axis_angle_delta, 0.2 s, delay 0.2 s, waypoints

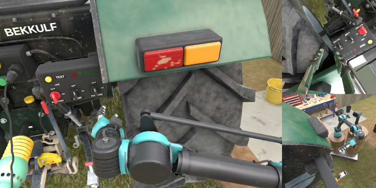R 25 712 1364, 68 67 -32, -33 66 68, 40. Camera -331 288 1838, 64 49 -59, 57 -82 -7

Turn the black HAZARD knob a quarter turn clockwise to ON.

position: 2.2 7.5 -0.9; rotation: -0.39 -0.90 0.19 35.5
